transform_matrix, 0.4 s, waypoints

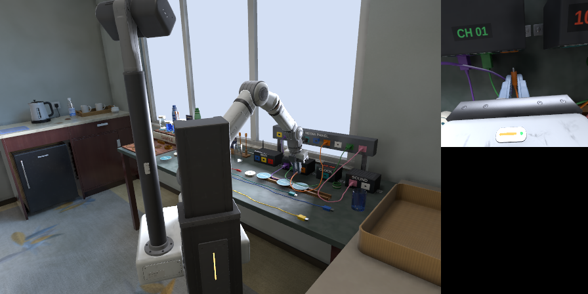R 394 -566 45, 11 -17 -98, -85 -53 0, 11. Base. Camera -815 88 615, 93 -19 -30, -22 -97 -6
matrix: 0.517 -0.849 0.110 0.394 -0.831 -0.529 -0.174 -0.566 0.205 -0.001 -0.979 0.045; gripper: 0.011
base: 0.000 0.000 0.000

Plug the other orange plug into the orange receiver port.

matrix: 0.515 -0.850 0.109 0.399 -0.832 -0.527 -0.172 -0.563 0.204 -0.002 -0.979 0.043; gripper: 0.000
